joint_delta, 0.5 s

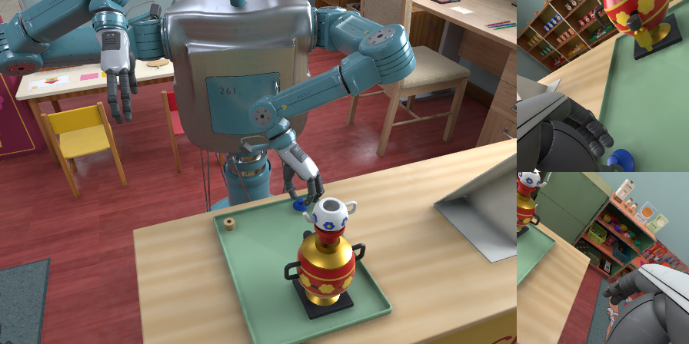R joints 114 64 -56 138 90 -105 70, 406 -242 310, 0 0 -100, 100 0 0, 96, tips 15 -12 123, 21 106 124, 4 106 125. L joints 113 13 -119 120 70 -96 158, 443 112 43, 0 0 -100, -64 -77 0, 22, tips 15 -29 125, 21 -66 125, 4 -65 125. Torso joints 195. Base. Camera 1152 -32 682, -79 5 -61, 9 100 -3

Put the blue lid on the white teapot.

L489497493494489504504484t500491500i500507500m500509500 B500500500
